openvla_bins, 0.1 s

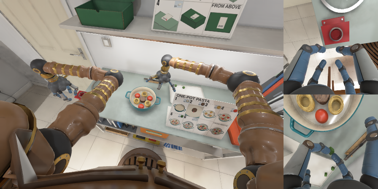R 172 -77 928, -1 57 82, 41 -75 52, 13, tips 0 -16 162, 134 0 167, 0 16 163, -134 0 167. L -573 6 794, 0 58 81, 93 -29 21, 54, tips 0 37 179, 36 0 179, 0 -36 179, -36 0 179. Base. Camera 818, 0 -58 -81

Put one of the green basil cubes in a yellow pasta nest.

114 138 121 128 126 126 0 128 128 128 128 128 128 128 128 128 128 128 128 128 128 128 128 128 128 71 128 128 128 128 128 128 128 128 128 128 128 128 128 128 128
